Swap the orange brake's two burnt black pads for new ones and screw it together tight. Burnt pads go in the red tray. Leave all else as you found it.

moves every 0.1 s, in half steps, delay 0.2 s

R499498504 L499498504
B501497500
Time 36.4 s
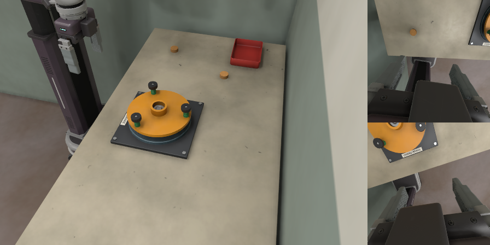C546 R437618421500600500462500407094e411511463 L482609515500600500462500408094e449507556

B503490501
B507479501
B511469501
B514459502
B517451503
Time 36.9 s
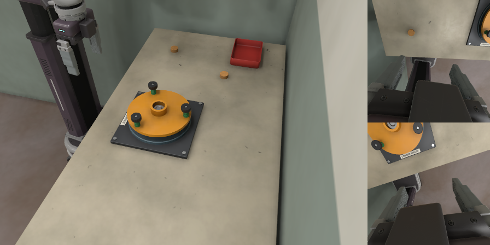C546 R437617418500600499462499407094e411511458 L482609512500600500462500408094e449507552

B519445503
B521439503
B522436503
B522435503
B522436503
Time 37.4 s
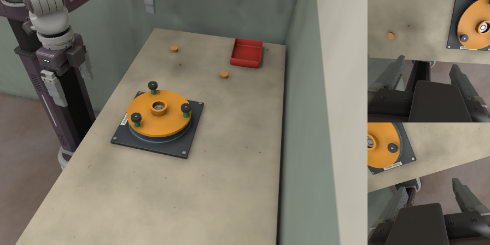C546 R437618386500600500463500407094e410511431 L480609481500600500463500407094e448507525

B521437503
B520441503
B518448503
L498498506 B516456502
B512464501
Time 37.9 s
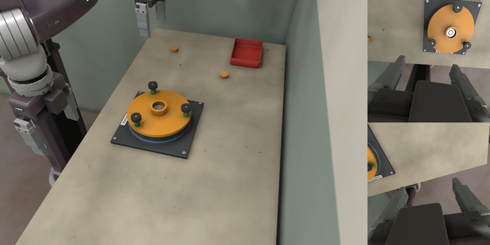C546 R436618355500600500464500407094e409511397 L479609450500600501464500407094e446507491

B509474501
B505484501
hold
hold
hold
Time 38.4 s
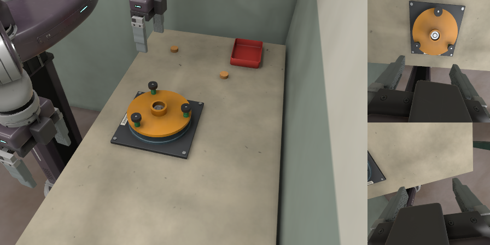C546 R437618337500600500465500406094e409511379 L479609432500600501464501407094e445506473

hold
hold
hold
R498498499
hold
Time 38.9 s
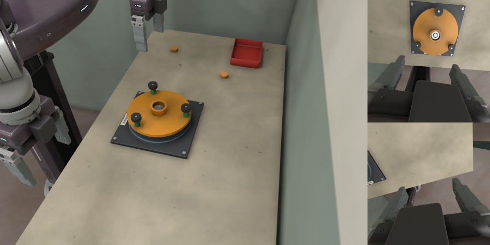C546 R437618337500600500465500406094e409511379 L479609433500600500464500407094e445507473

hold
hold
hold
R499506502e501508498 L499506502e501508498
R498520501e501522498 L498520501e501522498
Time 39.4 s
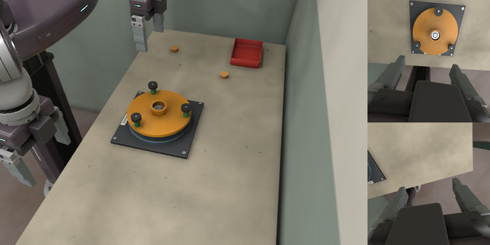C546 R437617337500600500465500406094e409511379 L479609433500600500464500407094e445507473

R497536503e501538498 L497536503e501538498
R499544504e501546498 L499546504e502546499
R499546504e502548499 L499546504e502548499
R499536502e499542502 L499538502e499542502
R499522502e499530502 L499522502e498530501
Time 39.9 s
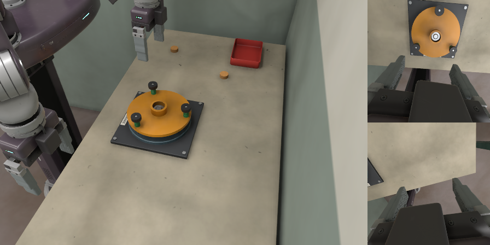C546 R436626337500600500465500406094e409518378 L479618433500600501464500407094e446513473

hold
hold
hold
hold
hold
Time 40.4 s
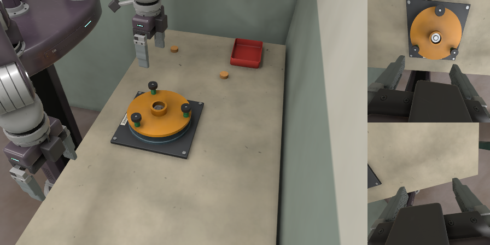C546 R437630337500600500465500406094e409524379 L479621433500600500464500407094e445519473

R508496531500508500460 L493516525500516500460
R520494562500516500460 L487536546498532499460
R531494588500518500467 L486562556498538499461
R538498602500520500500 L487582553500538500500
R539504606500520500500 L488594544500538500500
R539510605500520500500 L491592533500538500500
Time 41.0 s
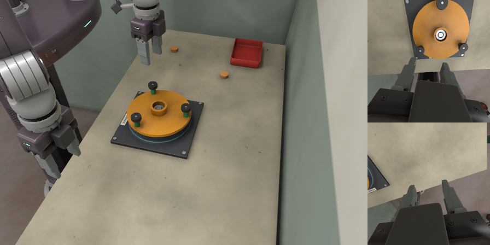C546 R440630347500600500457500410046e411521384 L477629440500600500448500415047e447520474

R539516605502520501500 L493574523500538500500
R537520604502518501500 L494550515500542500500
R537524604501518498500 L495524509499566498500
R537530606501520498500 L496506505499594498500
R538534602502520499500 L497498503500606500500
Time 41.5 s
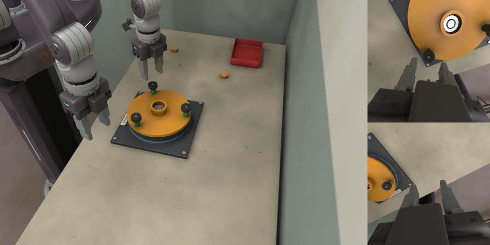C546 R451633374499600499441499419046e418520397 L475650447499600500421499438047e455530469

R537540598502520499500 L499498502500608500500
R535546591502518499500 L500500500500608500500
R530550585501518498500 L500500500500610500500
R523544567501520498500 L498498501500610500500
R516532546502520499500 L498496501498610499500
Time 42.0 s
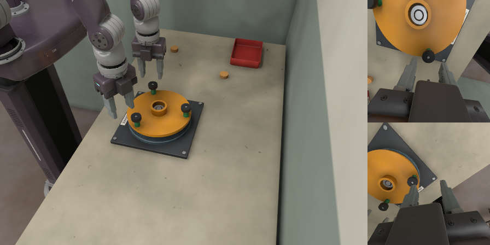C546 R461643399499600499428499430046e429525409 L475651448500600500403500525047e455531468

R508516523502512499500 L498498501498610499500
R502506509 L498498501500610500500
L498498499501612498500
L498498499498610499500
L499500502498610499500
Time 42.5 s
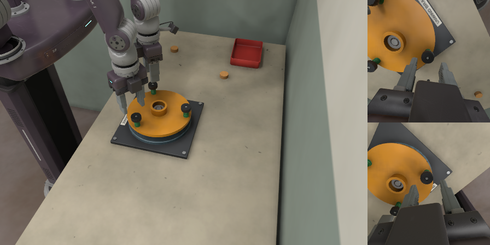C546 R465650410499600500420499440046e435530414 L475651448499600500468500595047e455531469

L499500502500602500500
L498498501500566500500
L498498501
hold
hold
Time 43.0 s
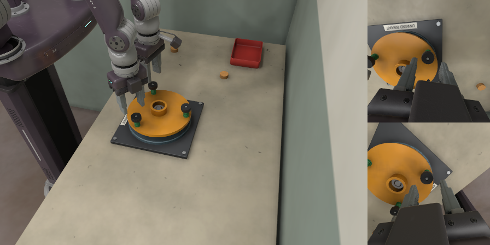C546 R465651410500600500420500440046e435531414 L475651448499600500553500585047e455531469

hold
R498498501
L497498503
R498496501
L498498501
R498498501
hold
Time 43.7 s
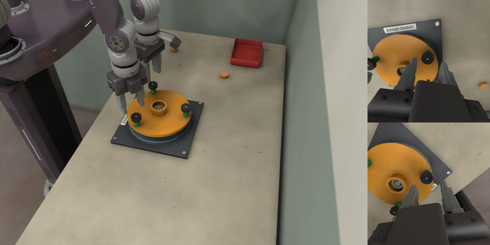C546 R465650410500600500420500440046e435530414 L475651448499600500554501584047e455531469

L498500501
L499516498
L499532496
L499540496
L498538499
L498526501
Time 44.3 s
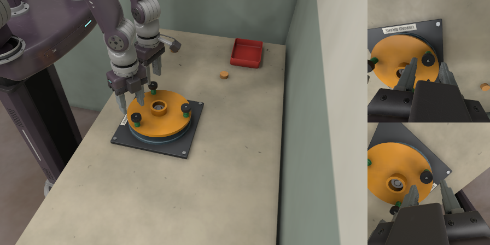C546 R465650410500600500420500440046e435530414 L475654447499600500554500584047e456533467

L498512499499500498500
L498504501
hold
hold
L499500502500500500460
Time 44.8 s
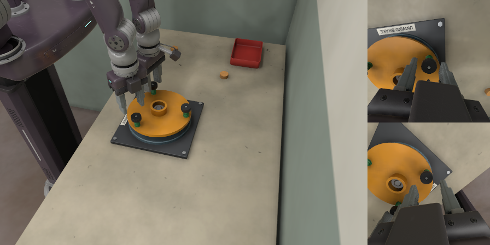C546 R465650410500600500420500440046e435530414 L475660447500600500554500584047e458538465

L499500502500500500460
L498500501500500500462
hold
hold
hold
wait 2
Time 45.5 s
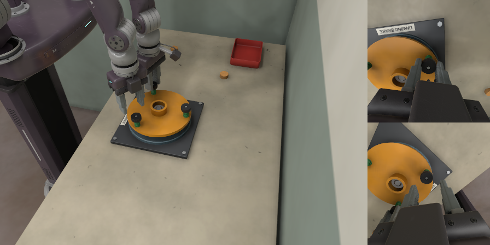C546 R465650410500600500420500440046e435530414 L475660447500600500554500584030e459538465

R504516499500494500500
R509534496500490500500
R507544496500492500500
R502540499
R499528502
R498514501
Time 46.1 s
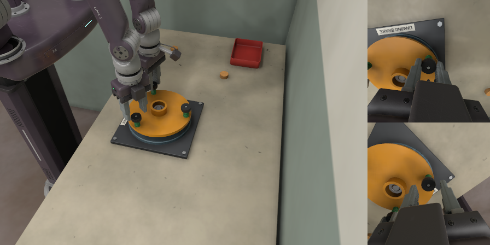C546 R467658409499600500423499436046e439535413 L475660447500600500554500584030e459538465

R498504501
hold
hold
R498498501500500500460
R498500499500500500460
R498500499498500499460
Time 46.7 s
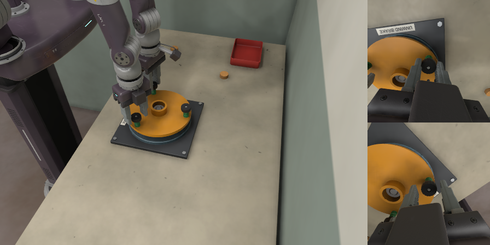C546 R467661409499600500423500436046e441539413 L475660447500600500554500584030e459538465

R498500499499500498490
R498500499500500500490
R498500499500500500490
hold
hold
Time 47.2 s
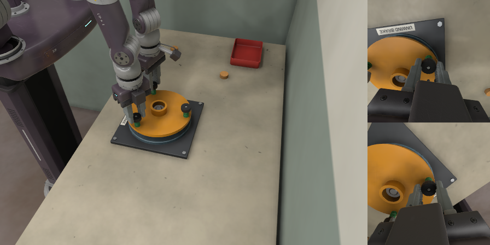C546 R467661409500600499423500436031e441539413 L475660447500600500554500584030e459538465

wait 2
R498500499500454500500 L498498499500456500500
R498500499500408500500 L498498499500410500500
R498500499500388500500 L498500499500388500500
R500500500502388501500 L498500499500388500500
R499500502502388501500 L498500499500386500500
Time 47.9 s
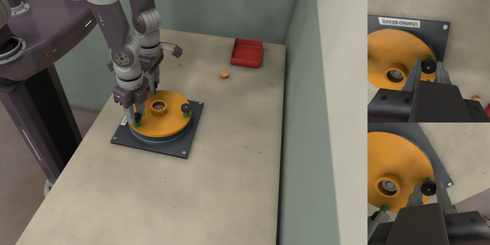C546 R467661409500600500439499421031e441539413 L475660447500600500536500593030e459538465

R499500502502388501500 L498500499499386502500
R499500502502386501500e499502498 L498500499499386502500e505498495
R499500502502388501500 L498500499499388502500
R499500502502388501500 L498500499499386502500
R499500504502388501500 L498500499499386502500
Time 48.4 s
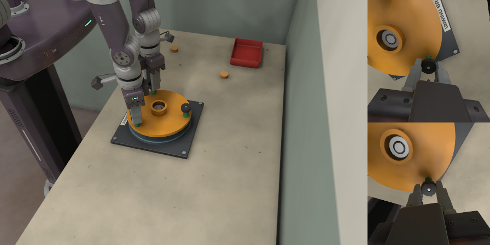C546 R467661409500600499544499410031e441539413 L475660447500600500432500574030e459538464

R499500504502388501500 L498500499499386502500
R499500504501388502500 L498500501499388502500
R497500503501388502500 L498500501499388502500
R497500503501388502500 L498500501499388502500
R497500503501388502500 L498500499499388502500
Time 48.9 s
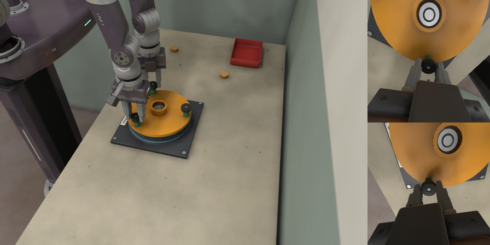C546 R467661409500600499599500490031e441539413 L475660447500600500402500481030e459538464

R497500503501388502500 L498500499499388502500
R497500503501388502500 L498500499498386501500
R497500503499396502500 L498500499498394501500
R495500503500432500500 L498500501498432501500
L498500499498472501500
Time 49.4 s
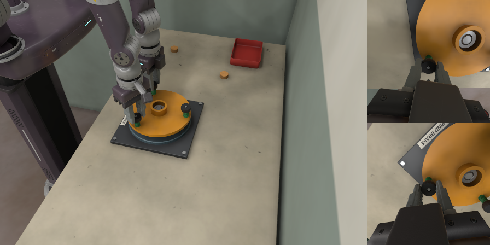C546 R467661409500600500561500579031e441539413 L475660447500600500464500407030e459538464

hold
hold
R495500503499546502510 L498500499500546500511
R495500503500594500500 L498500499500592500500
R497500503500616500500 L498500499498614499500
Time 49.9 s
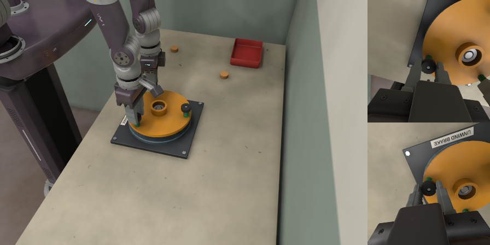C546 R467661409500600500535500594031e441538413 L475660447500600500494500400030e459538464

R499498502500618500500 L498498501498616499500
R500498500498614499500 L499498502498616499500
R498498499498614499500 L499498502500616500500
R498498501500616500500 L498498501501616498500
R498500501500616500500 L498498499501614498500
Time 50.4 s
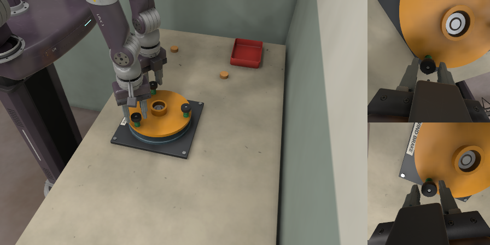C546 R467661409500600500593500536041e441539413 L475661447500600500422499438041e459538464

R498500501500616500500 L498498499501616498500
R499498502498614499500 L499500502500616500500
R499498502498616499500 L499498502500616500500
R499498502500616500500 L498498501500614500500
R498498501500614500500 L498498501498614499500
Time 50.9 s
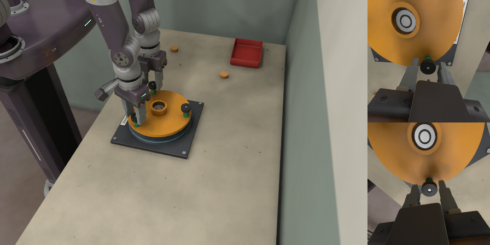C546 R466661409500600500578500437041e441539413 L475660447500600500407500537041e459538464

R498498499500606500500 L498500501498608499500
R498498499500568500500 L499500502501570498500
R498498501500520500460 L500498500501518498460
R498498501500458500500 L498498499500458500500
R498500501500410500500 L498498499500410500500
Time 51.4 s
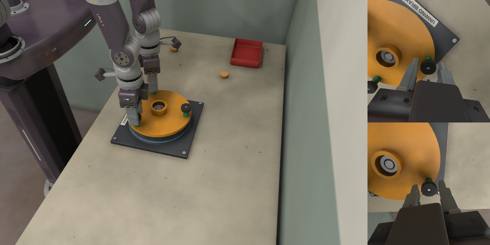C546 R467661409500600500488500401041e441539413 L475661447500600500483500599041e459538465

R498500501500388500500 L498498499500388500500
R498500501500384500500 L498498499500382500500
R498500501502384501500 L498498501500382500500
R498500501502384501500 L498498501499384502500
R498500501502384501500 L498498501499386502500
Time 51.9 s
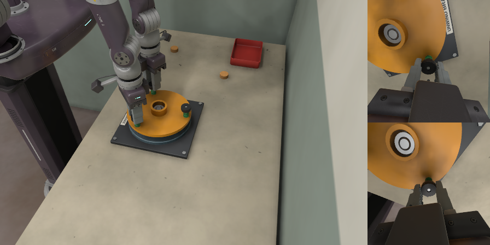C546 R467661409500600499556500417030e441539413 L475661447500600500422500563031e458538464

R497500503502384501500 L498498501500384500500
R497500503501384502500 L498498501500384500500
R497500503499384502500 L498498501499384502500
R497500503501384502500 L498498501499384502500
R497500503502384501500 L498498501499382502500
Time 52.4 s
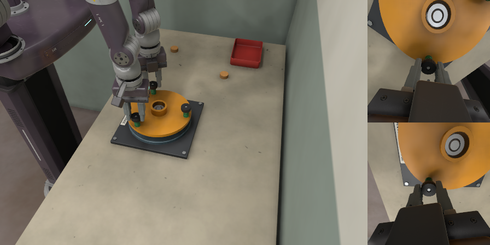C546 R467661409500600500600500496030e441539413 L475661447500600500403500475031e458538465

R497500503502386501500 L496498501498384501500
R497500503500392500500 L496498501498392501500
R497500503500430500500 L496498501498430501500
R497500503500472500500e511500497 Le508500492
hold
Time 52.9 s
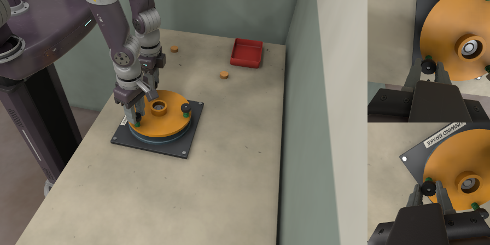C546 R467661409500600500546500589030e441539413 L475660447500600500482500402031e458538465

hold
L496498501500500500500
hold
hold
hold
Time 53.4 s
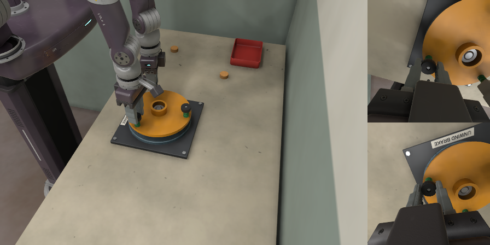C546 R467661409500600499535501594030e442538413 L475660447500600500494500400031e459538464

R497500503500548500511 L496498501500546500510
R497500503500594500500 L496498501500594500500
R498500501500616500500 L496498501500616500500
R498498499500618500500 L498500499500616500500
R498498499500616500500 L500500500500614500500
R500498500498616499500 L499500502500616500500
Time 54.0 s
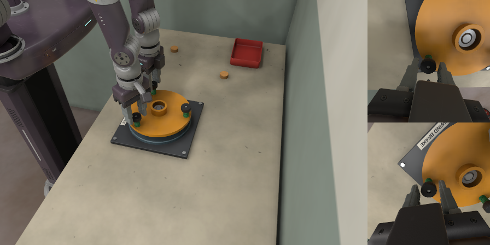C546 R467661409500600500577500563041e442538413 L475660447500600500444500417041e459538464

R499498502498614499500 L499498502500616500500
R499498502500616500500 L499498502498616499500
R498498501500616500500 L498498499498616499500
R498498501498616499500 L498498499501616498500
R498498501498614499500 L498498501501616498500
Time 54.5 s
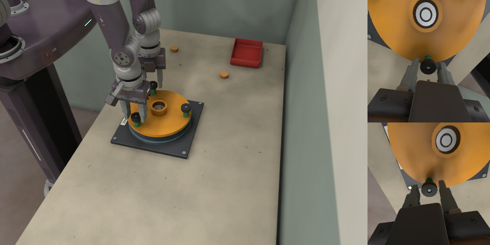C546 R467661409500600500594500465041e442539413 L475661447499600499400499506041e459538465

R498500501500616500500 L499498502501616498500
R498500501500616500500 L499498502500614500500
R498498501500614500500 L498498501500614500500
R499498502498616499500 L498500501498616499500
R498498499498608499500 L498500501499608498500
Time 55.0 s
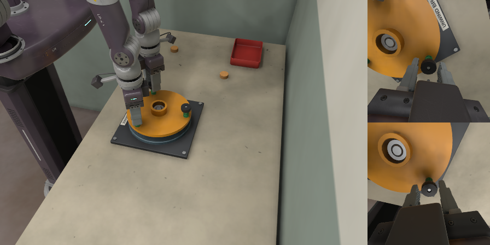C546 R467661409500600500516500401041e441539413 L475660447500600500455500590041e458538465

R498500501500568500500 L499498502501570498500
R498498501500518500460 L498498501500518500460
R499498502500458500500 L498498499500456500500
R500498500500412500500 L499498502500410500500
R499498502502388501500 L500498500500388500500
